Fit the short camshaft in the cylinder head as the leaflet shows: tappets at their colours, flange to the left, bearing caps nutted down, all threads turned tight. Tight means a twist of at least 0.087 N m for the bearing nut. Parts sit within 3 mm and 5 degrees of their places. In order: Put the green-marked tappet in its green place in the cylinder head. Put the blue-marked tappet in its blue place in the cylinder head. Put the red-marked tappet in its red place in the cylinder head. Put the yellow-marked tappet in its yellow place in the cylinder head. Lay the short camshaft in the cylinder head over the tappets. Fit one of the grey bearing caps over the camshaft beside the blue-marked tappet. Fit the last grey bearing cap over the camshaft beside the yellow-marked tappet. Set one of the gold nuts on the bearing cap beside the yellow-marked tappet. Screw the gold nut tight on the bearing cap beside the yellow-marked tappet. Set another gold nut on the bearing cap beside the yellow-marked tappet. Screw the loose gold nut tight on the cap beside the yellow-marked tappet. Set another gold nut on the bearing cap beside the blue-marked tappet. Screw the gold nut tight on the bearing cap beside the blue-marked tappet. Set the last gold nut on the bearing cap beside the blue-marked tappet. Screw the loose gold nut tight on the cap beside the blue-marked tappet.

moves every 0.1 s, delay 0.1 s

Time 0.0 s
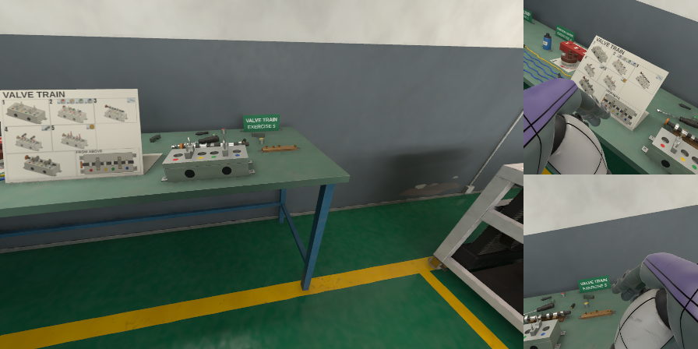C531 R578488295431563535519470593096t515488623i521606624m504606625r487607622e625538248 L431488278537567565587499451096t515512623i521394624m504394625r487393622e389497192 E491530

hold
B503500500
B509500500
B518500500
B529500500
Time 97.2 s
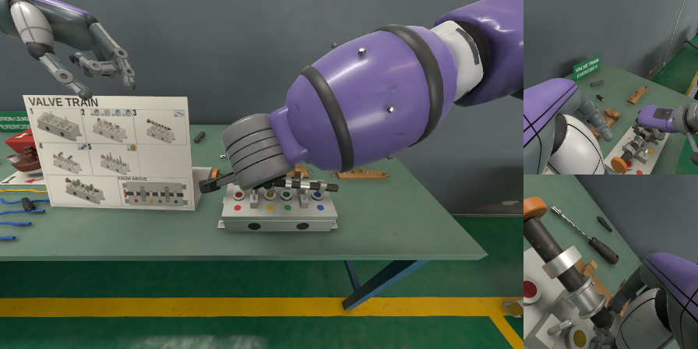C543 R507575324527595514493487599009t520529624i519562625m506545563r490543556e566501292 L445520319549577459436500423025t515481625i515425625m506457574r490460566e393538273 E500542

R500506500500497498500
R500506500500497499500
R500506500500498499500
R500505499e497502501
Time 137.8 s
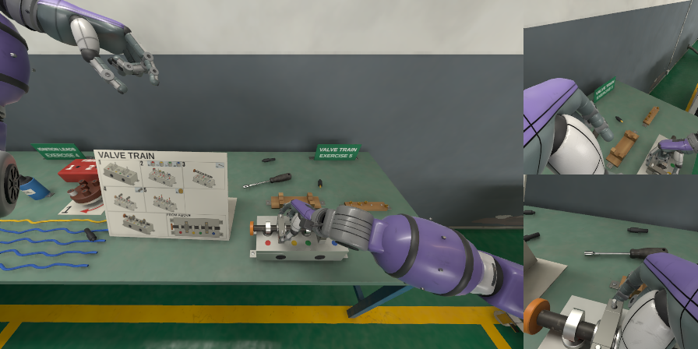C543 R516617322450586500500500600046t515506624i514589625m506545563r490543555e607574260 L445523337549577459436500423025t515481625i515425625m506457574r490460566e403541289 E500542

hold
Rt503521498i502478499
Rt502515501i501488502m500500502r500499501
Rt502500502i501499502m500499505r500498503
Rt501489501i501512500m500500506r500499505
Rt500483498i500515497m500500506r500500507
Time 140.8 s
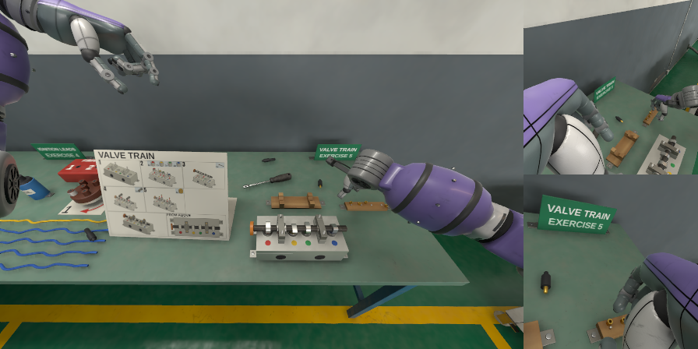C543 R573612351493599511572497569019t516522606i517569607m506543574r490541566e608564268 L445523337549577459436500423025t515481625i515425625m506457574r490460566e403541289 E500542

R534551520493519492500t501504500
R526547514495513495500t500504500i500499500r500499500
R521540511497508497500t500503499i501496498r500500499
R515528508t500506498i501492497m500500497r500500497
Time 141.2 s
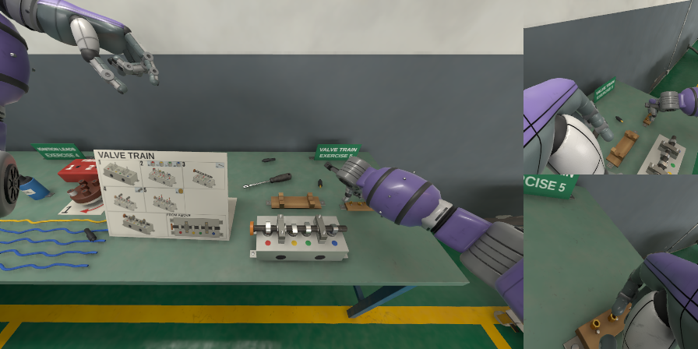C543 R585628357503600503586496552013t517526606i517566608m506543574r490540567e598570276 L445523337548577459436500423025t515481625i515425625m506457574r490460566e403541289 E500542

R510520505t500501500i500499500m500500501r499500500e494503503
R505510503t500503500i500499500m500501500r500500499
Rt500498501i499504501m500500502r500500501
Rt500499501
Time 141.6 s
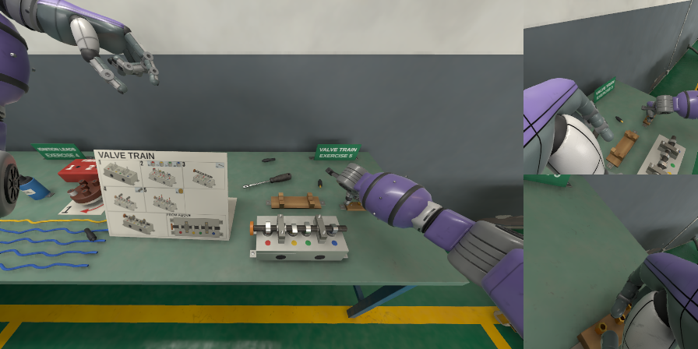C543 R590637360504600502587496549008t517530606i518562607m506543574r490540565e594572278 L445523337549577459436500423025t515481625i515425625m506457574r490460566e403541289 E500542

Rm500500501r500500501
R500501500i500501501
R501503500500503500500
R501505501500507500500
R502508502500510500500
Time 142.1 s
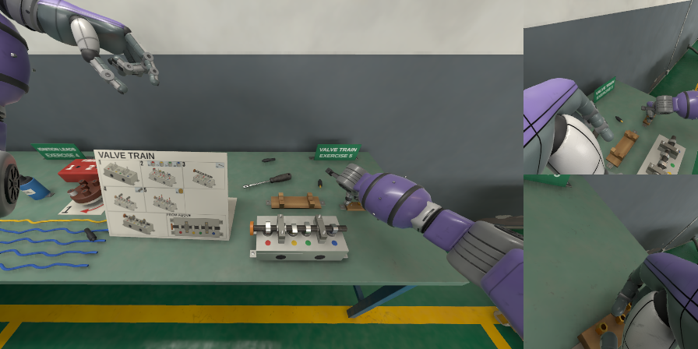C543 R590637360504600502588495548010t517529607i518565608m506543574r490540566e594573278 L445523337549577459436500423025t515481625i515425625m506457574r490460566e403541289 E500542

R502511503501511500500
R502512502500508500500
R501510501
R501506500
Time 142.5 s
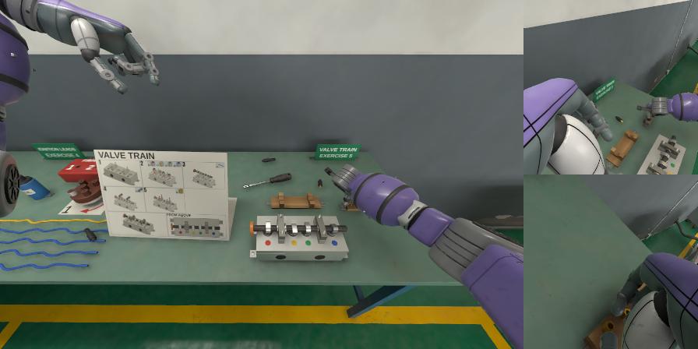C543 R591641361504600502593496537010t517529607i518565608m506543574r490540566e589575281 L445523337549577459436500423025t515481625i515425625m506457574r490460566e403541289 E500542

hold
hold
Rt500503500i500497500
Rt500505500i500495500
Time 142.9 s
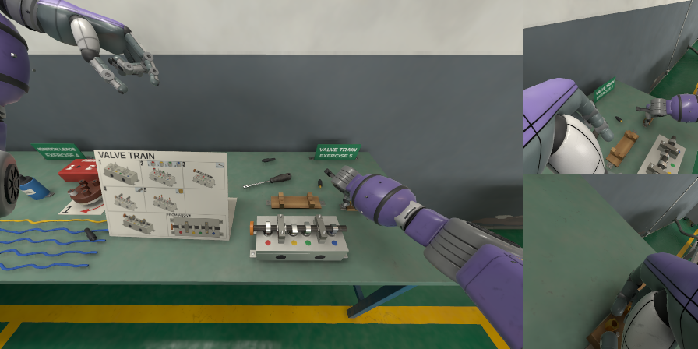C543 R591643361504600501593496536010t517529607i518565608m506543574r490540566e588575281 L445523337549577459436500423025t515481625i515425625m506457574r490460566e403541289 E500542

Ri500495500
Ri501495500
Ri501495500
Rt500501500i500495500
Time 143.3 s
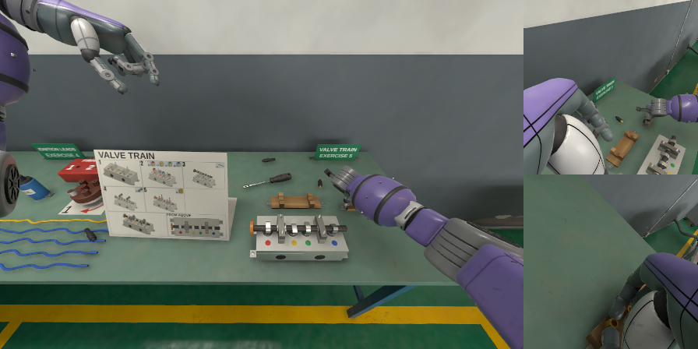C543 R591643361504600501593496536003t517534606i518560608m507543574r490540566e588575281 L445523337549577459436500423025t515481625i515425625m506457574r490460566e403541289 E500542

Rt500502500i500495500
Rt500500499i500498499m500500499
R500500500t501504497i501496497m500500497r500500497
R500496500t501507495i501494495
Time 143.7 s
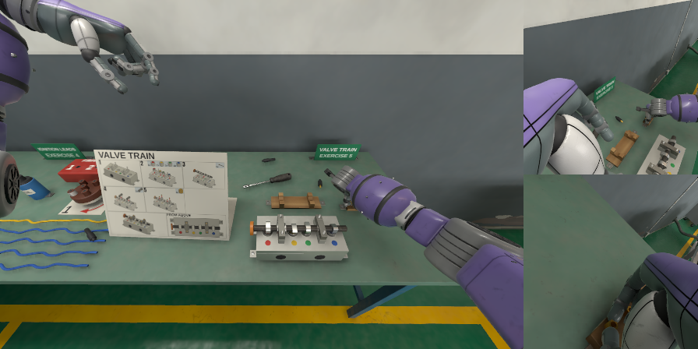C543 R592643361504600501593496536001t517534607i518556609m507543574r490540566e588575281 L445523337549577459436500423025t515481625i515425625m506457574r490460566e403541289 E500542

R500490500t501507496m500500497r500500497
R498485499501498499500t501508497i501493497m500500497r500500497
R494482498500495500500t501507497m500500497
R487476495500488500500m500500497r500500497
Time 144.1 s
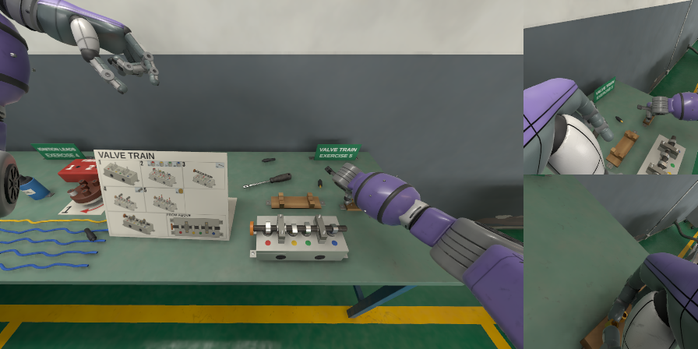C543 R591639360505600502593495537000t517535606i519556608m507544570r490540562e590574280 L445523337549577459436500423025t515481625i515425625m506457574r490460566e403541289 E500542

R482469493500480500500m500500497r500501497
R479467490500474500500e529483484
R478467490499470500500m500500497r500501497e529480484
R478469490499468500500
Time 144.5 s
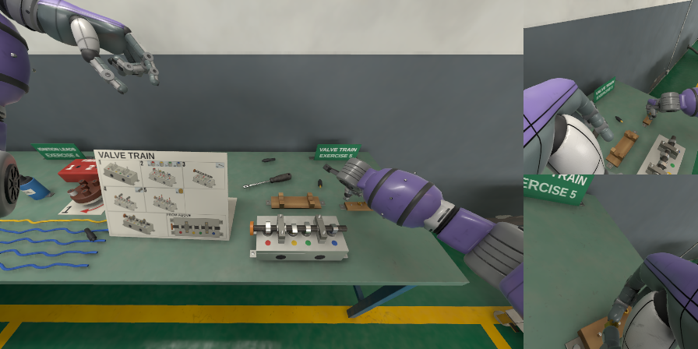C543 R584626357504600504578494563000t517535606i519556608m507544567r490541558e598570276 L445523337549577459436500423025t515481625i515425625m506457574r490460566e403541289 E500542

R478474491499469501500m500500497r500501498
R477477491500469501500
R476480490500469501500
R475484489500469501500m500501499r500501500
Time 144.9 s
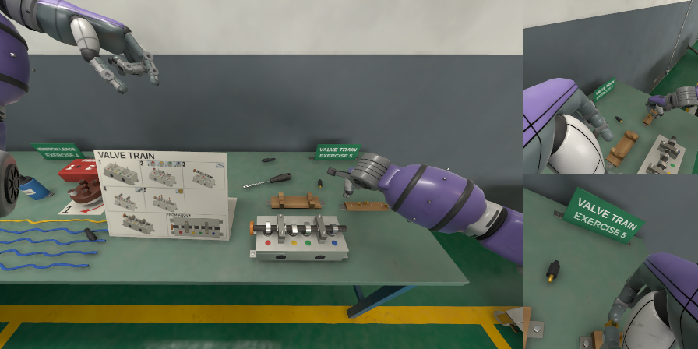C543 R574616353503600505543495590000t517535606i519556608m507544563r490542556e608563269 L445523337549577459436500423025t515481625i515425625m506457574r490460566e403541289 E500542

R474486490500469501500
R474490490500469500500
R474493489499469500500e507488495
R473495488499469501500e505489498
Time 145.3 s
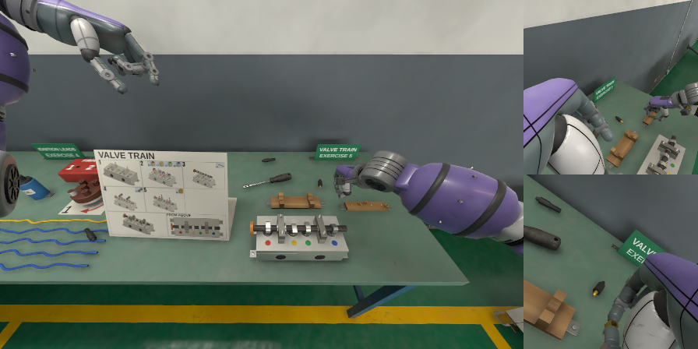C543 R563611349501600505500495600000t517535606i519556608m507545563r490543556e612559265 L445523337549577459436500423025t515481625i515425625m506457574r490460566e403541289 E500542

R472496489500469501500
R472499488500469501500
R472499489500469500500
R470501488500468500500
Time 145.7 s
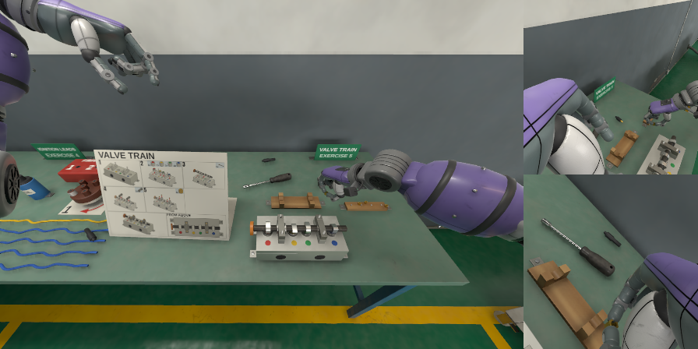C543 R552609344498600505457495590000t517535606i519556608m507545563r490543556e614556265 L445523337549577459436500423025t515481625i515425625m506457574r490460566e403541289 E500542

R469501488500469500500
R468502487499469500500
R465502485499468500500
R463504484500469501500
